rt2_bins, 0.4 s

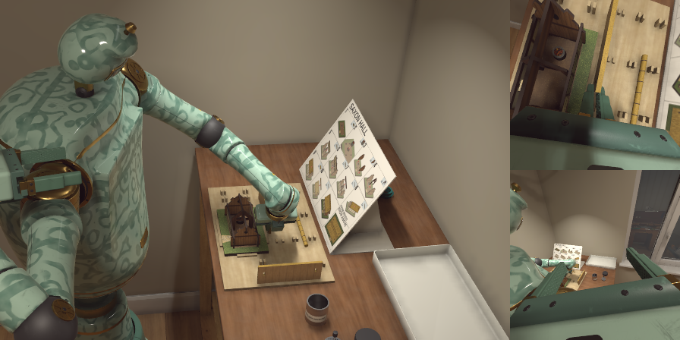R 108 -296 624, 84 53 -8, 53 -82 20, 110. L 430 310 44, -14 48 -87, 96 28 0, 6. Base. Camera 500 -1187 1276, -7 82 -57, 99 11 5

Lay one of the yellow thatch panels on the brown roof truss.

0 128 128 128 128 128 128 0 127 118 153 139 90 126 255 128 128 128
